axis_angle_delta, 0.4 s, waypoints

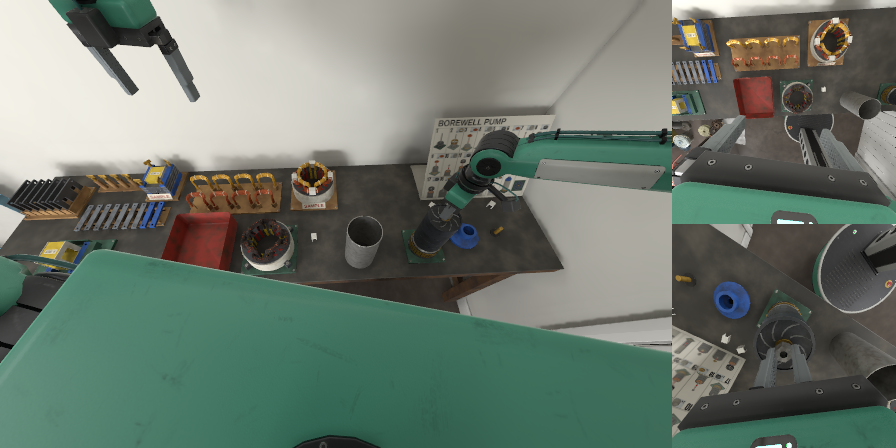R 513 -232 222, 0 0 -100, -80 59 0, 21. L 461 387 524, 0 0 -100, 0 -100 0, 110. Base. Camera 123 15 744, 49 9 -87, 18 -98 0

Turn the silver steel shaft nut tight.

right position: -0.4 -0.3 -0.1; rotation: -0.01 0.01 -1.00 50.4; gripper: 1.1
left position: -0.1 -0.1 0.1; rotation: 0.53 -0.85 0.02 0.2
base: 0.0 0.0 0.0
